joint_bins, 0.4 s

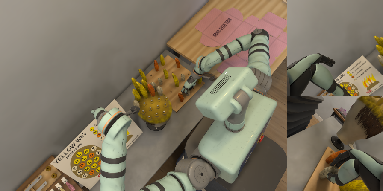R joints 34 77 -48 131 87 -46 -5, 358 -185 64, 1 4 -100, 31 95 4, 18, tips 13 26 103, 20 56 105, 5 58 104. L joints 131 92 -66 108 146 -124 92, 419 274 540, 0 0 -100, -100 0 0, 81, tips 13 10 103, 18 -89 104, 3 -90 105. Torso joints 190. Base. Camera 93 340 1302, 34 -26 -91, -78 -61 -12

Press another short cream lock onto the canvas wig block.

128 128 128 127 128 128 127 0 130 142 123 127 120 126 127 121 126 128 128 128 128 128 128 128 255 128 128 128 128 128 128 128 128 128 128 128 128 128
